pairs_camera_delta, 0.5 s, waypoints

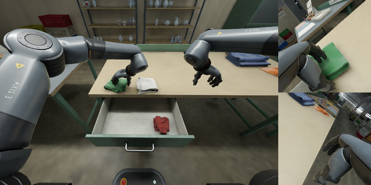R 358 -58 521, 14 63 76, 99 -12 -9, 64, tips 17 6 124, 27 87 125, 6 87 124, -16 87 121. L -112 -68 635, -10 61 79, 95 28 -9, 65, tips 17 -6 123, 27 -87 124, 6 -87 124, -16 -88 121. Base. Head 0 45. Camera 1237, 0 -71 -71

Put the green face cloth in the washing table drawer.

R: position x=+0 y=+0 z=+0 grip=+1 thumb thumb_x=+0 thumb_y=+0 thumb_z=+0 index index_x=+0 index_y=+0 index_z=+0 middle middle_x=+0 middle_y=+0 middle_z=+0 ring ring_x=+0 ring_y=+0 ring_z=+0 | L: position x=+0 y=+11 z=+11 rotation rx=-0.5 ry=+0.3 rz=-0.3 grip=+1 thumb thumb_x=+0 thumb_y=+0 thumb_z=+0 index index_x=+1 index_y=+0 index_z=+0 middle middle_x=+0 middle_y=+0 middle_z=+0 ring ring_x=+0 ring_y=+0 ring_z=+0 | base forward=+0 left=+0 turn_left=+0.0
